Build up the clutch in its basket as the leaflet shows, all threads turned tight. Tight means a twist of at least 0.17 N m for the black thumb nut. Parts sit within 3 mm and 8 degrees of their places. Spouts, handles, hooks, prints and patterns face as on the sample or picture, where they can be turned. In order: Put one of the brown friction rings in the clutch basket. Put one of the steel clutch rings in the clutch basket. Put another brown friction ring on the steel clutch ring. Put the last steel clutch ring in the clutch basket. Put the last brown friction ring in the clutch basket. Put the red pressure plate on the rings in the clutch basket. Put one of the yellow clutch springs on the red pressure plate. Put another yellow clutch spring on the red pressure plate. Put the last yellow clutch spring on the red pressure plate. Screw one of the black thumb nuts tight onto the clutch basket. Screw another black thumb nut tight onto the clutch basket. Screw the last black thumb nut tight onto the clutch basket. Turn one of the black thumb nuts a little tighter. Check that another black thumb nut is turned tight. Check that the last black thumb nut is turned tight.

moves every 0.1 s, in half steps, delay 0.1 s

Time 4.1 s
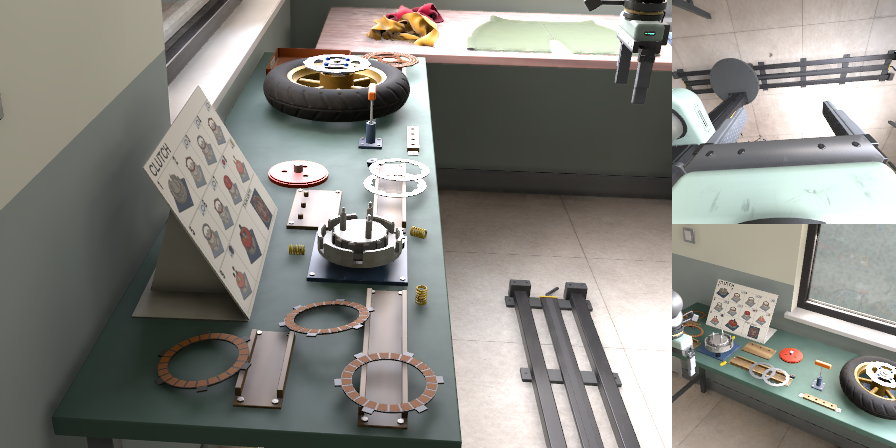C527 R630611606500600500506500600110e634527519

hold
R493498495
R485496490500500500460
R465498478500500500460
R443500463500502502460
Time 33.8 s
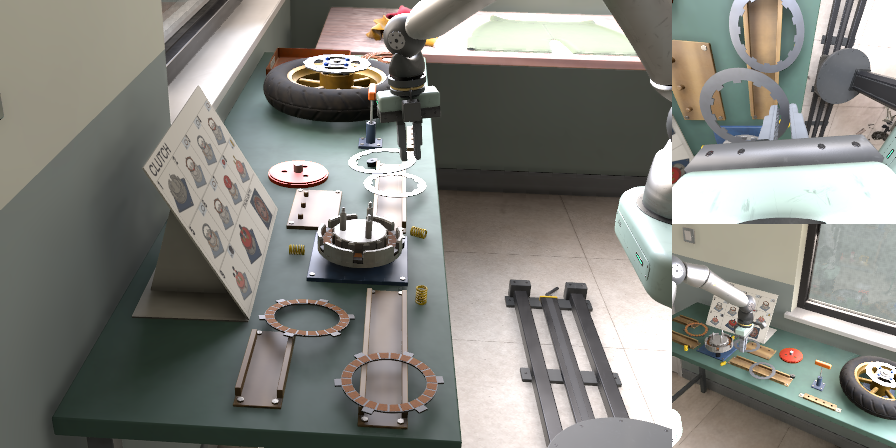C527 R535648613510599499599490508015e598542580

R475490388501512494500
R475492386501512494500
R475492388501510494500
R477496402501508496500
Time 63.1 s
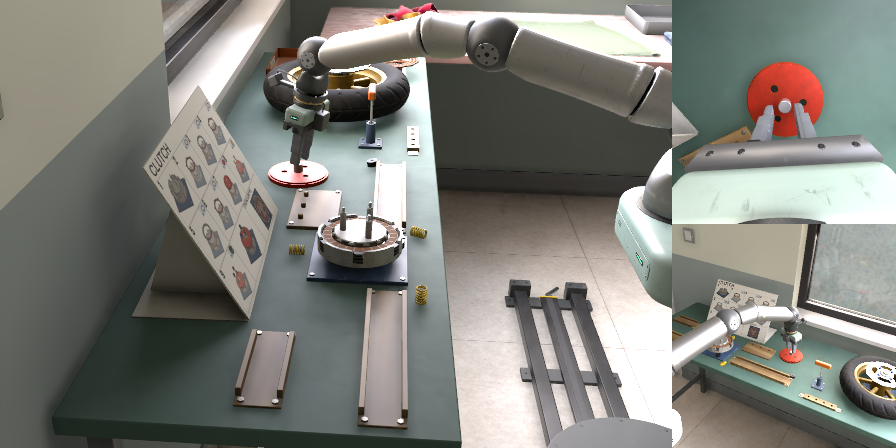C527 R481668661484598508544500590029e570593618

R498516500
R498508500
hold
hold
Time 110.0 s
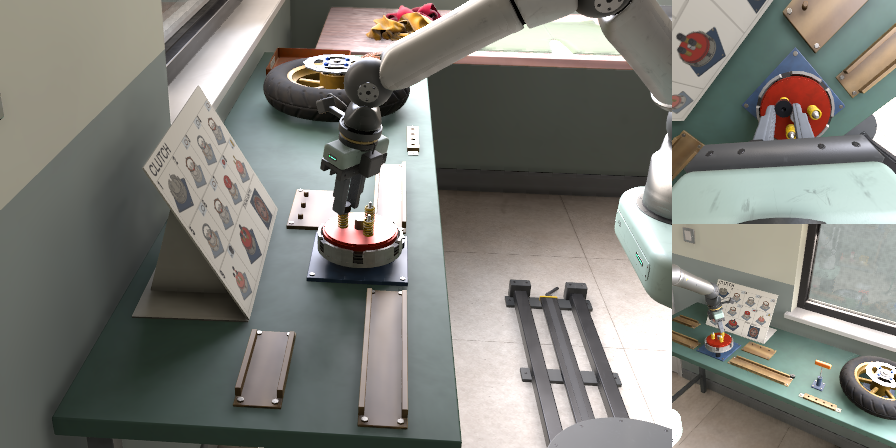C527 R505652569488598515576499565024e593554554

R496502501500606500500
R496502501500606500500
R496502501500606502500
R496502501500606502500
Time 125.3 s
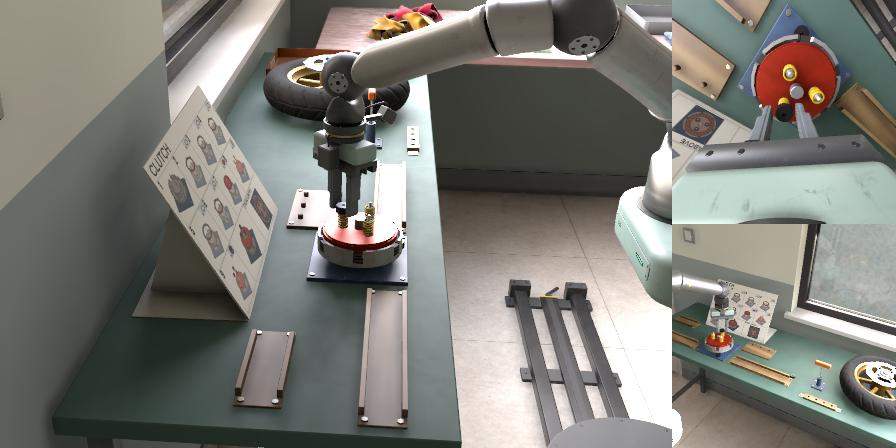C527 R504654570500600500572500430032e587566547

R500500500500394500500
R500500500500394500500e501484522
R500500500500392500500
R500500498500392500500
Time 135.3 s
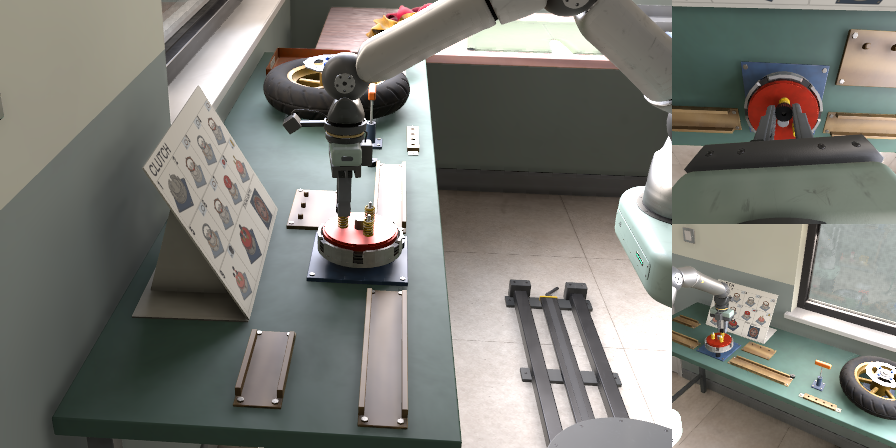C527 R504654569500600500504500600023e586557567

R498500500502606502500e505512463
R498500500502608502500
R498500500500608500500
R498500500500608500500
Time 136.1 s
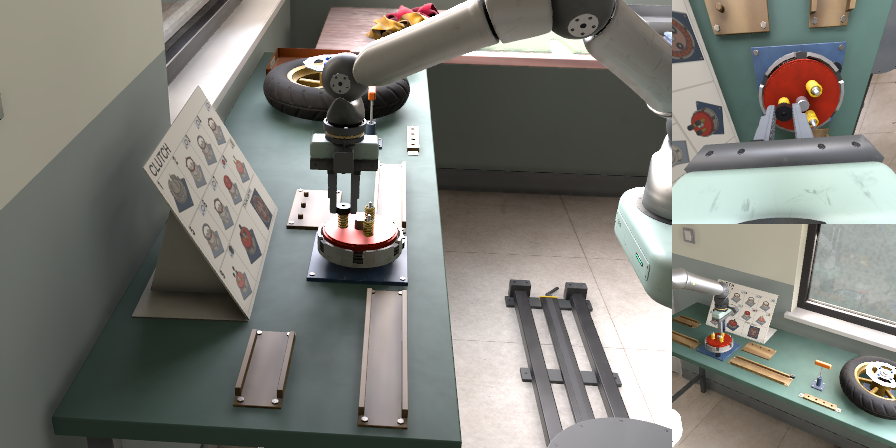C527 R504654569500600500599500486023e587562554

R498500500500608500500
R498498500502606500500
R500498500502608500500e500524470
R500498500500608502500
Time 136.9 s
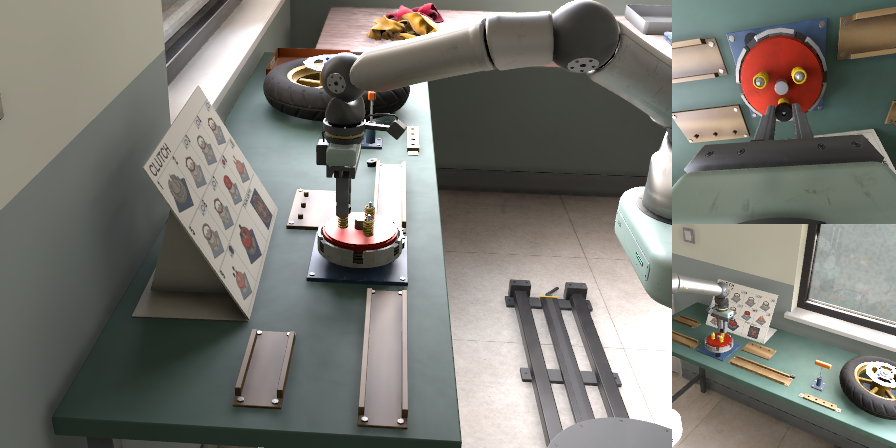C527 R504654569501600500484500401023e586571542

hold
hold
R498498500500500502510
R498498500500500500509
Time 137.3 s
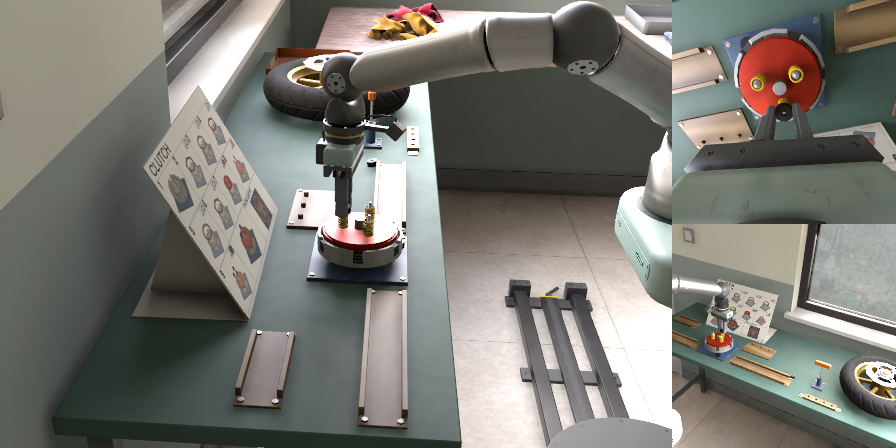C527 R504654569501600500480500402026e586571541

hold
hold
R502502500500476500500
R502502500500436500500e503490506
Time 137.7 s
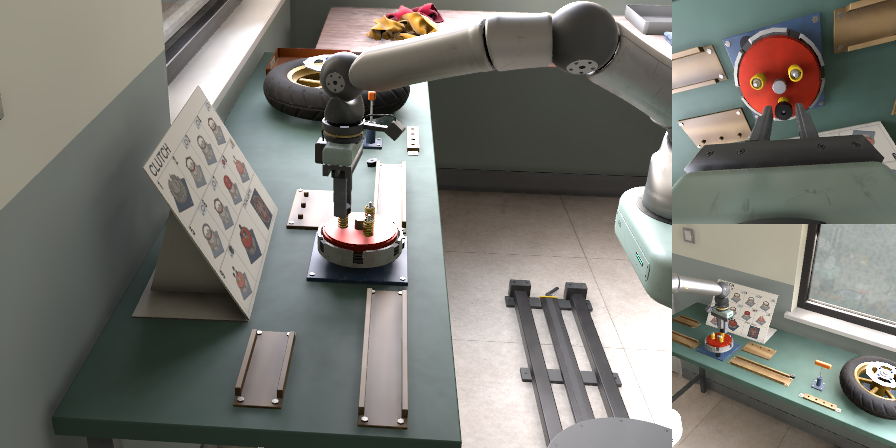C527 R504654569501600500483500402032e586571542

R500500502500408500500
R500500502500400500500
R500500500500400500500
R500500498500400500500
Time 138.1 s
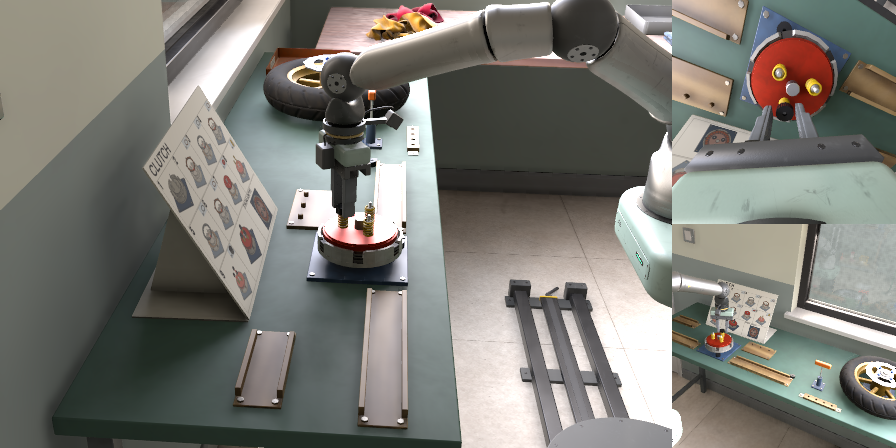C527 R504654570501600500549500413032e586568545

R500500500500402500500
R500498502500400500500e501484522
R500500500500400500500
R500500498500400500500
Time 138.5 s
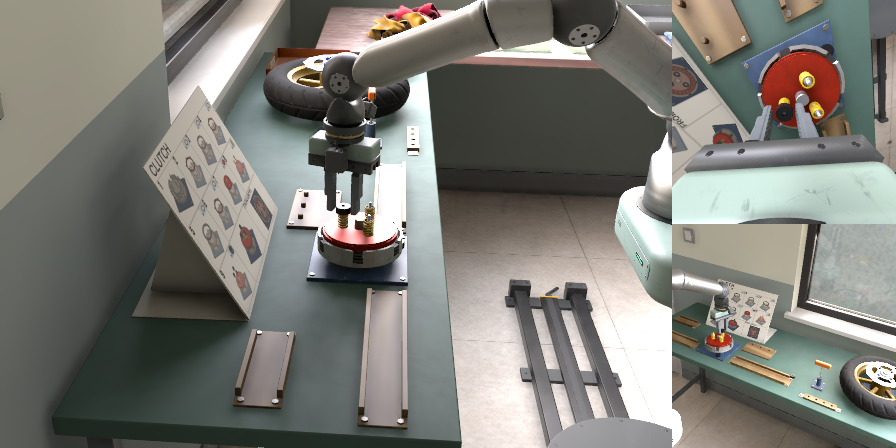C527 R504654570500600501596500472032e587564550

R500500502500400500500
R500500500500400498500
R500500500500402498500
R498498500498402500500
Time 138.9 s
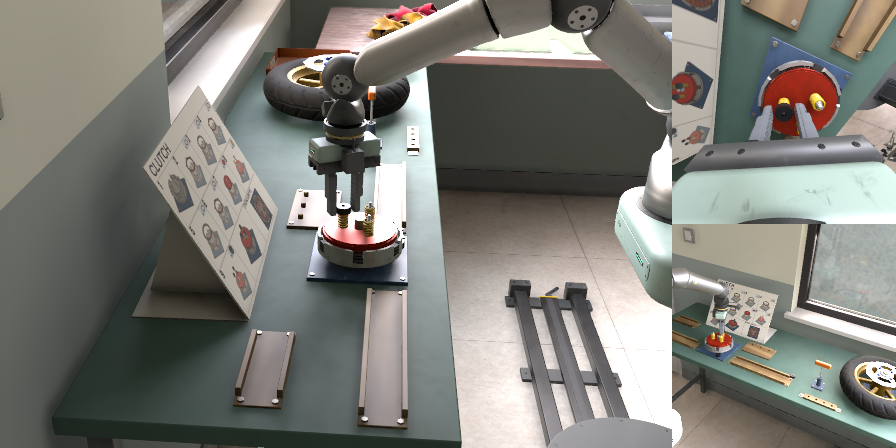C527 R504654570500600501588500547032e586560556

R500500500500400500500e499490522
R500500500500400500500
R500500498500400500500
R500500502500400500500
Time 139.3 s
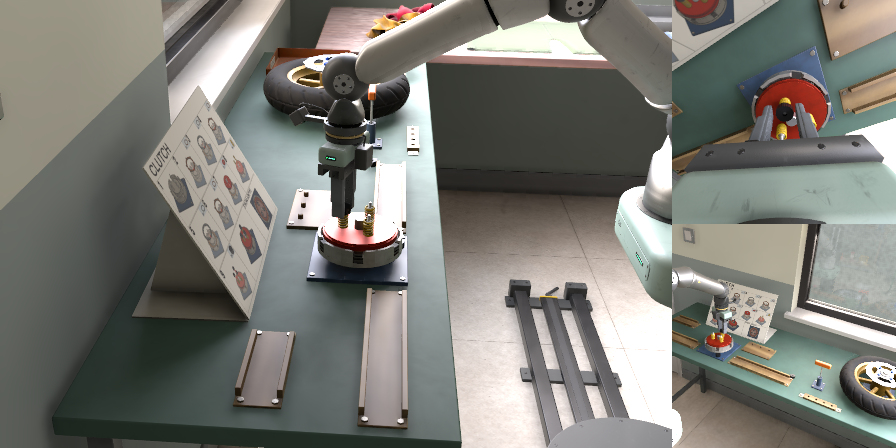C527 R504654569499600500531500595032e586558562

R502500500500400498500
R500500500500402500500
R500500500500402500500
R500500500500400500500e497498523
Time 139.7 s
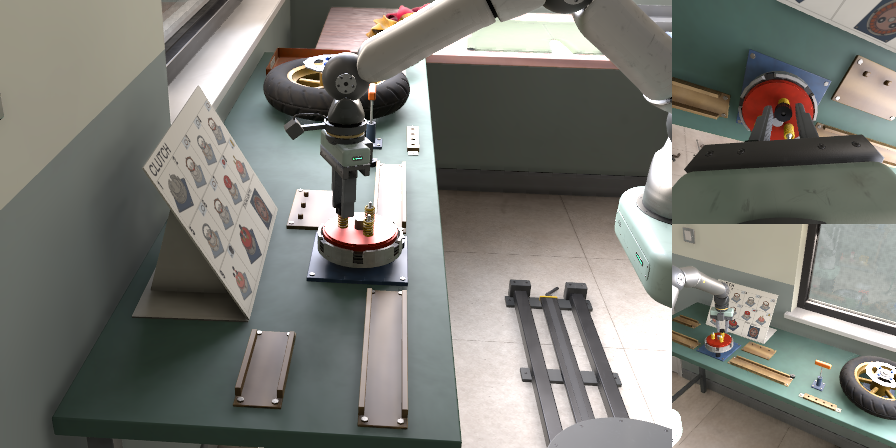C527 R504654570499600500456500590032e586556569

R500500500500400500500
R500500500500400500500
R500500500500424500500
R500500500500464500500
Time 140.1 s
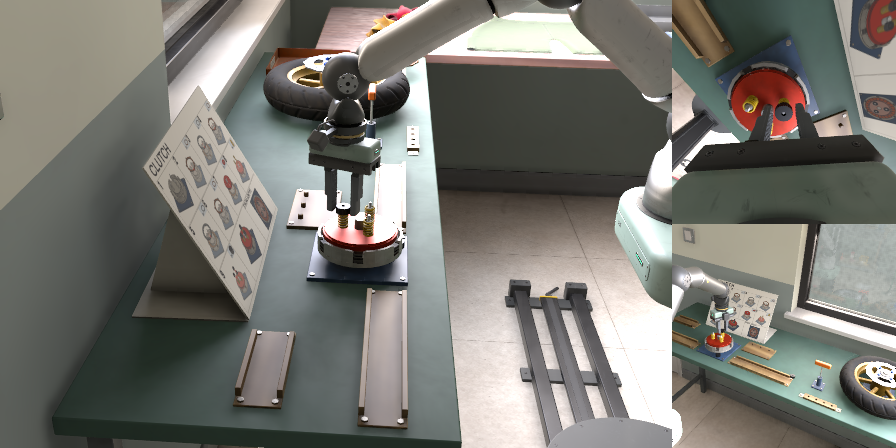C527 R504654570500600500406500535032e585555575

hold
hold
R500500500500502500482
hold
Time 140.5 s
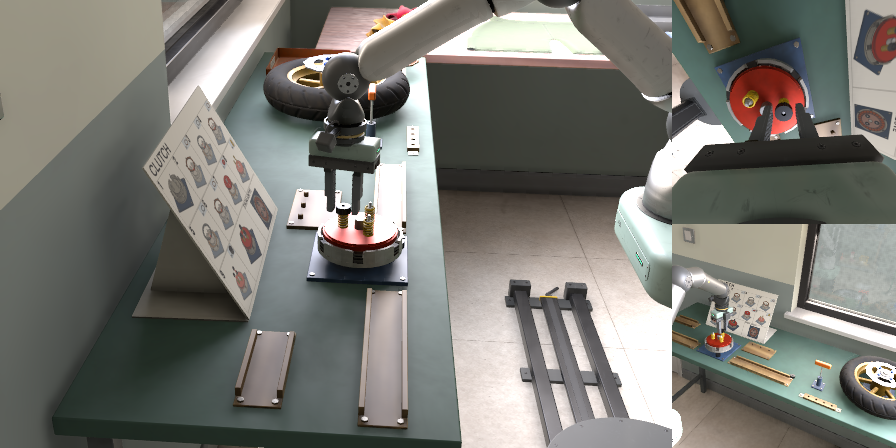C527 R504654570500600500404500527028e585555576

hold
hold
R498500500500524500500
R498500500500566500500
R498500500500596500500
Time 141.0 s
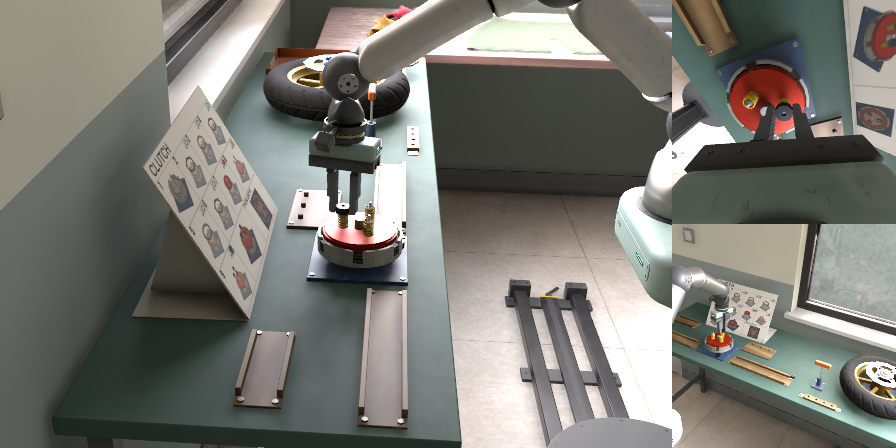C527 R504654570500600500406500534024e585555576

R498500500500604500500
R498500500500606500500
R498500500500606500500
R498500500500606500500e503508463
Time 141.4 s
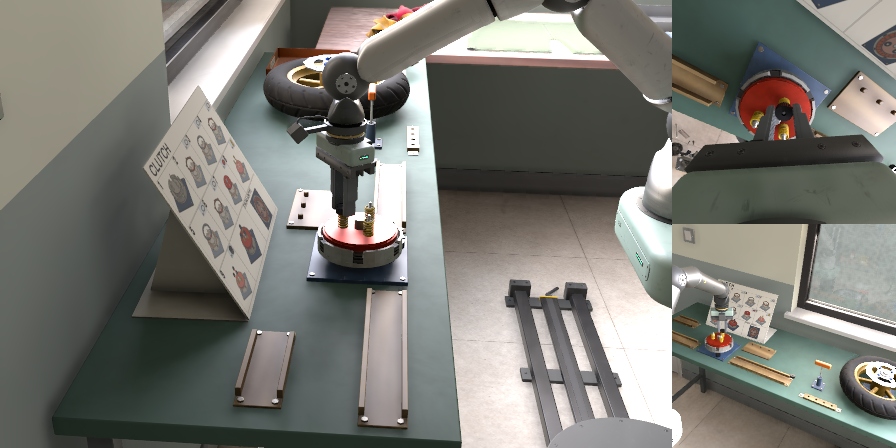C527 R504654569500600500456500590024e586556570

R498500500500606502500
R500500500502606500500
R500500500500604500500
R500500500500604500500
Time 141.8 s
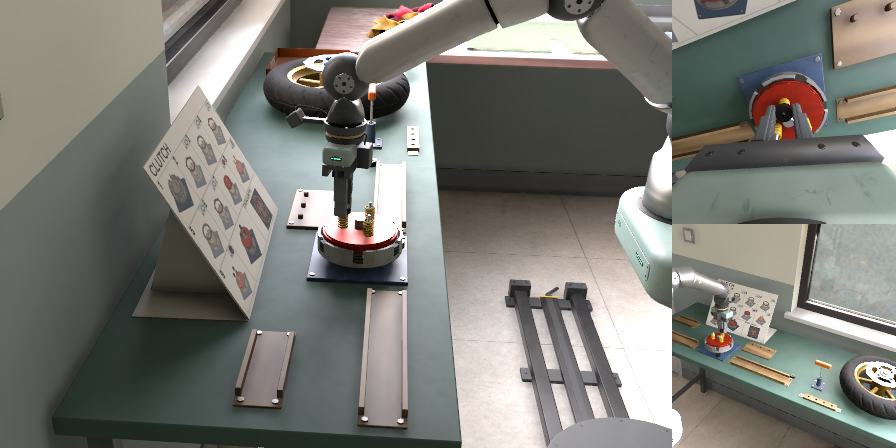C527 R504654570500600500534500594024e586558563

R500500500500606500500
R500500500500606500500
R500500500500606500500
R500500500500606500500e501518464
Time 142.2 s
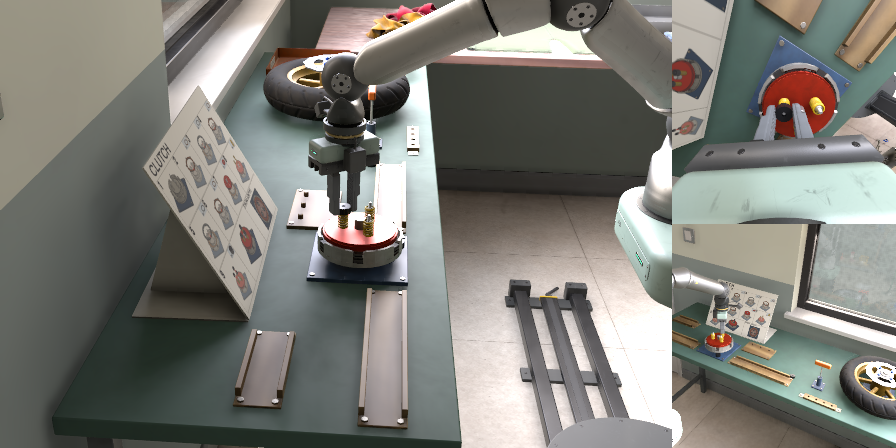C527 R504654570500600500591500541023e586560557

R500500498502606500500
R500500498502604500500
R498500498500606502500
R498500500500606502500
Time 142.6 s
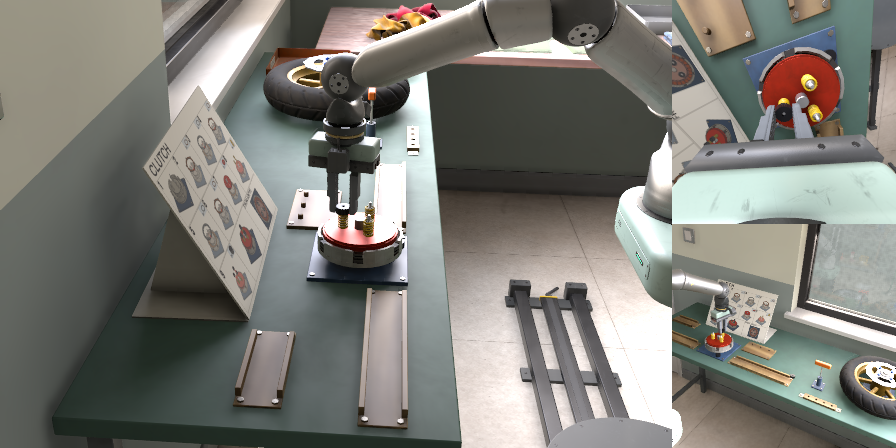C527 R504654570501600500593499463024e586564550

R498500500500606500500
R498500500500608500500
R500500500502608500500
R500500502502594500500e501524474
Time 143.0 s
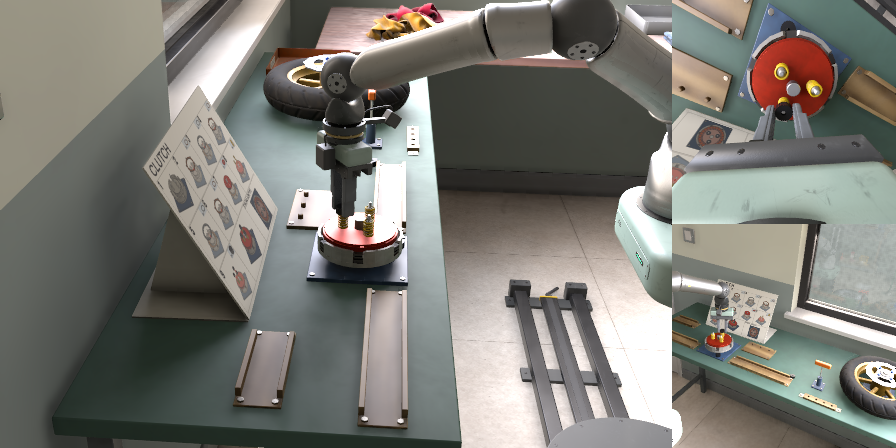C527 R504654569500600499538499407025e586568545

R500500500500572500500
R502500500500548500500
R500500500502524500500
hold
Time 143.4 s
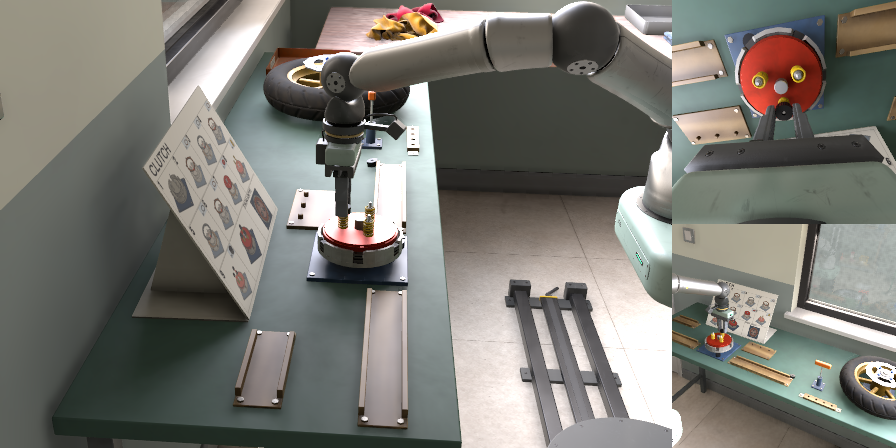C527 R504654569500600500484500401024e586572541

R500500500500502500500
hold
R500500500500500500510
R500500500500500500508
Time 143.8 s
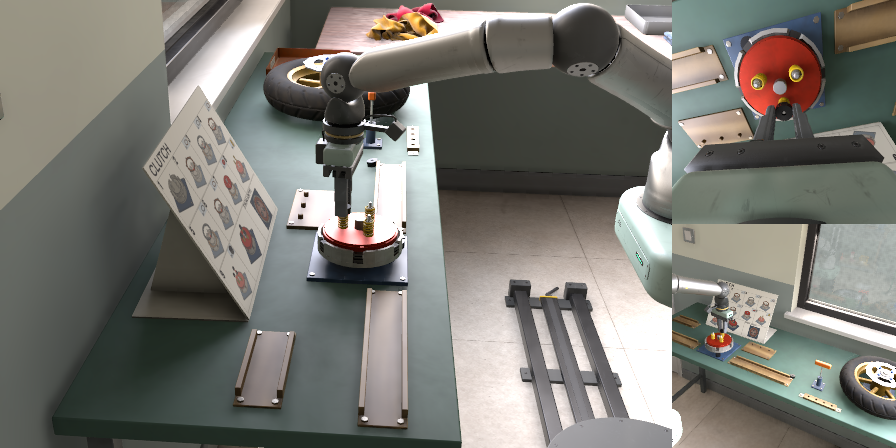C527 R504654569501600500480500402025e586572541

hold
hold
R500496500
R500484500
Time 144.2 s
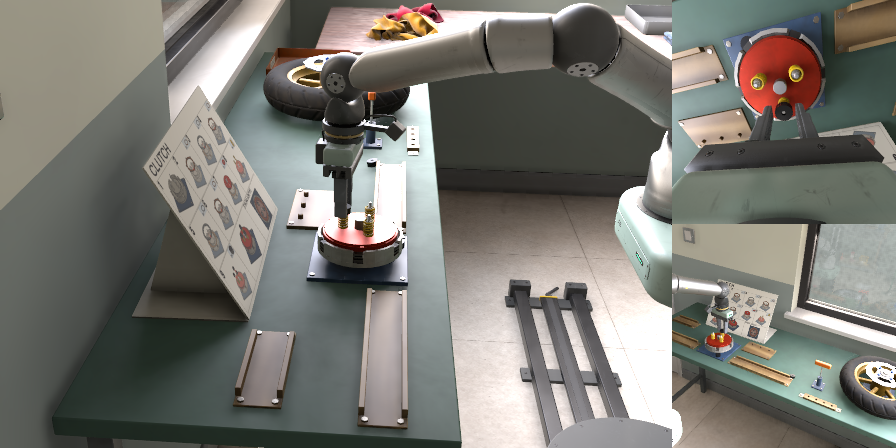C527 R504654569501600500480500402032e586572541

R504470501500488502500
R511460505498468502503
R521464509497446504500
R530478514499428506500
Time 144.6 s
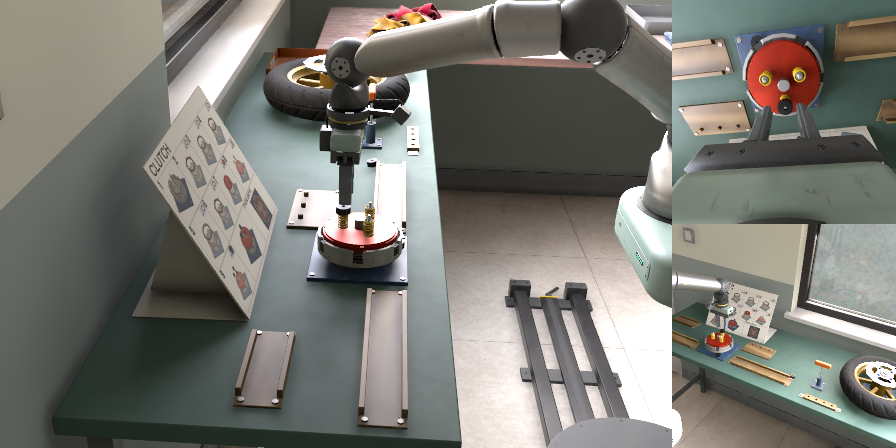C527 R506647570499600499497499400035e588568542

R534490514499418508500
R532498512499414508500
R530500514501414510500e527458525
R528504512503414510500
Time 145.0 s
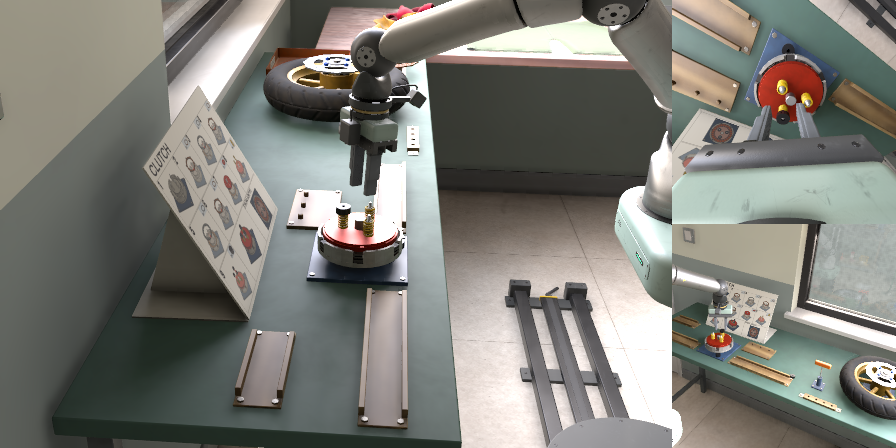C527 R513645573494600496557501418035e596556547

R526506511505414509500
R524506511506416511500
R523506509506416511500
R523508509506414511500
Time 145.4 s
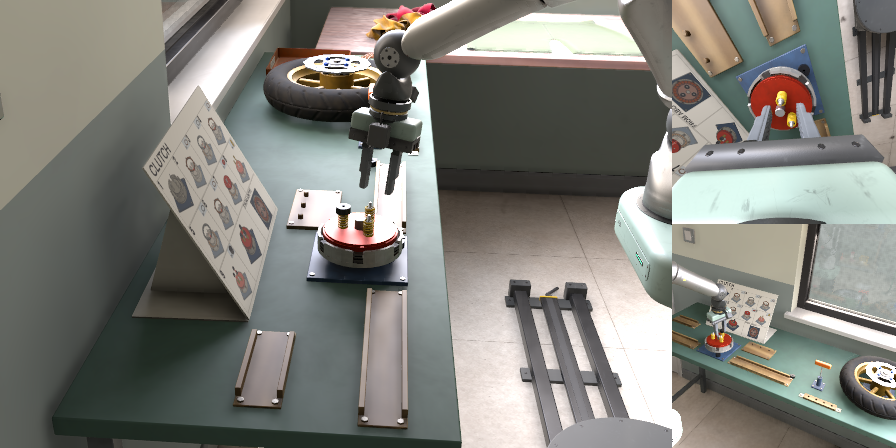C527 R519646576488599495595510470035e601547554

R521512509508414513500
R521512509510416513500
R523512509510416513500
R521512509510416515500
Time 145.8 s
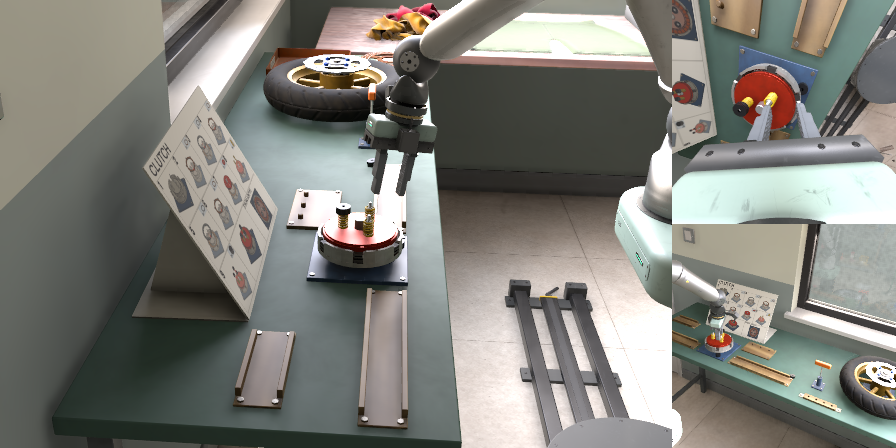C527 R524649577483598491592519535035e605540563

R521514507512416517500
R521518507514416516500
R519520508514418516500e506490533
R519520508516418516500
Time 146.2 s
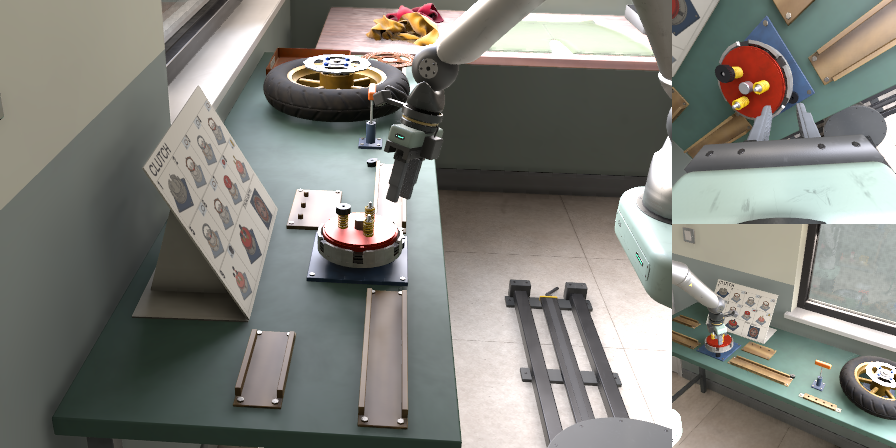C527 R528652579477597488549522585035e609536573

R519526506517418518500
R517530506517418518500
R511532505518422518500
R506536501518430516500
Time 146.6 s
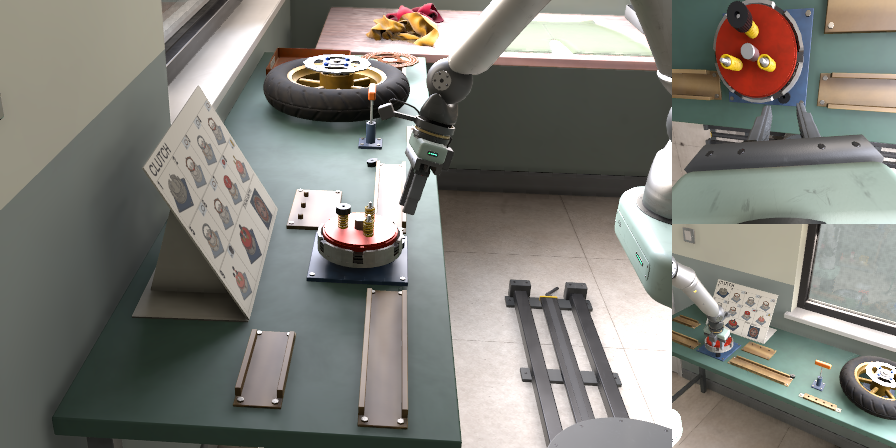C527 R532658581472595485487512598035e609535582

R502534500514448512500
R498524498507468509500
R498514498503482506500
hold
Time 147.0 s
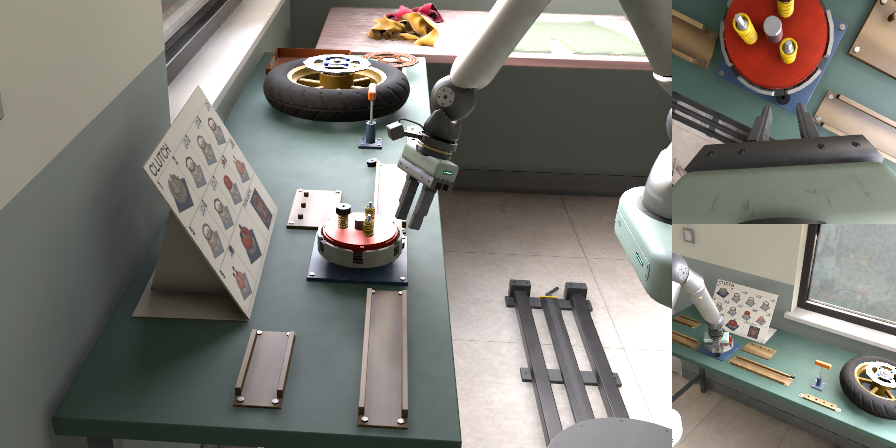C527 R532665580470594483453501588035e605537590

hold
hold
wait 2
R497510496502500500500
R495520495502500498500
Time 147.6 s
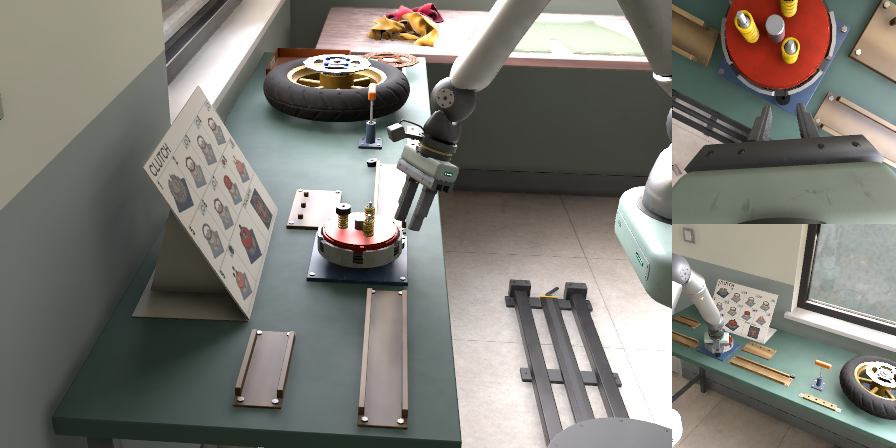C527 R532665580469594483452500588035e605538591

R493530493
R491534493
R491528495
R494516497
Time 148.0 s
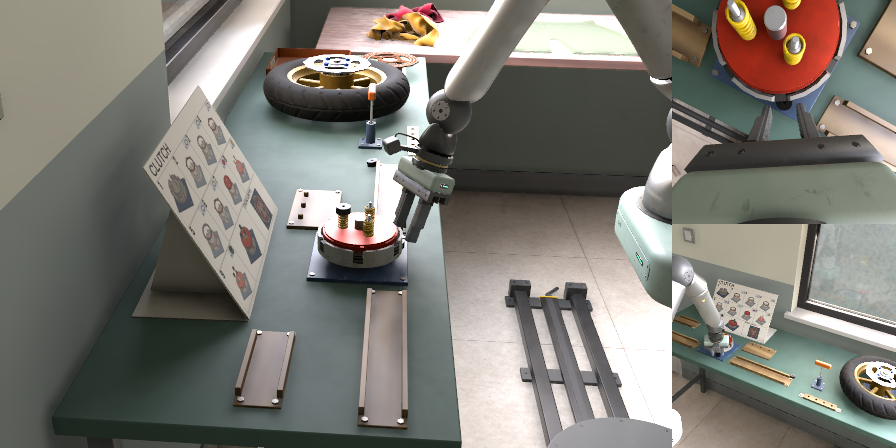C527 R531671579470594484452500588035e599541591

R498506498
hold
hold
R500500500500500500483
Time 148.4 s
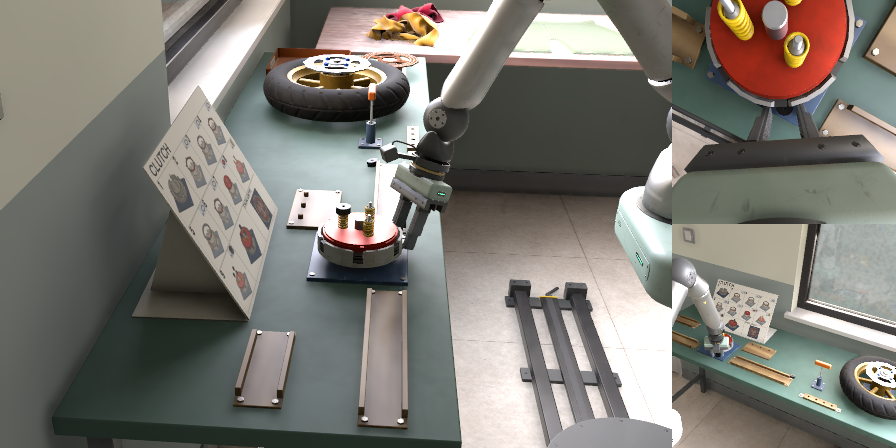C527 R530673578470594484452500588035e598543591

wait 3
R500500500500500500494
hold
hold
R506500503
R513498506
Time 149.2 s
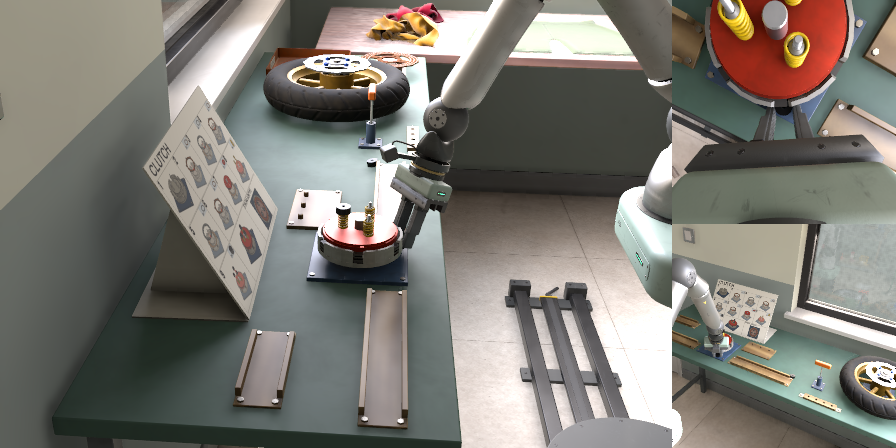C527 R530673578470594484452500588024e598543591

R517496510
R519496510
R515486508
R507470505
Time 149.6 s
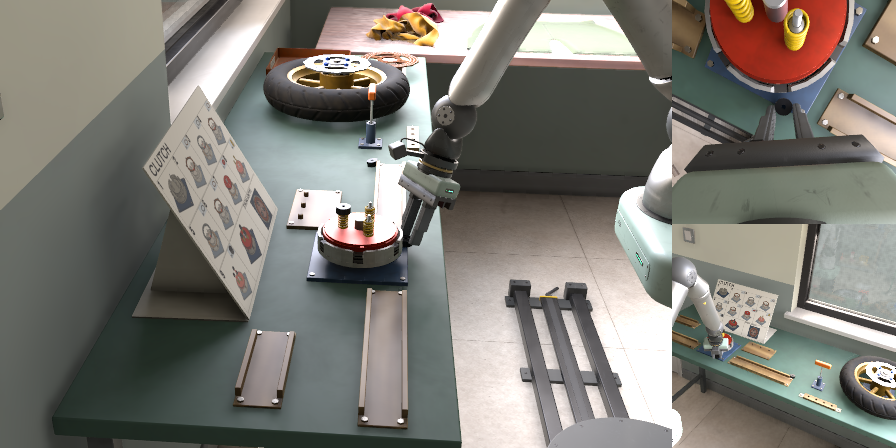C527 R534672580470594484452500588024e600541593

R502448502
R496428501
R473416494
R450416485502500500500
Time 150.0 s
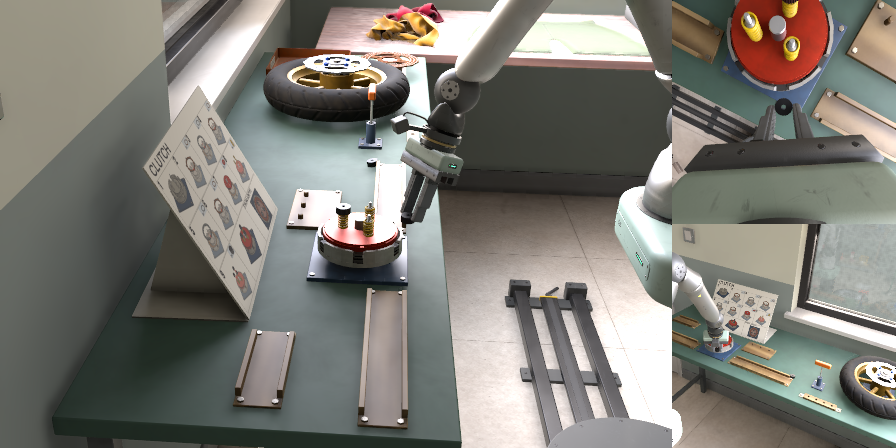C527 R533659581470594484452500588024e608536590

R433438481
R431464481e476516473
R448492487
R470506490500500500500
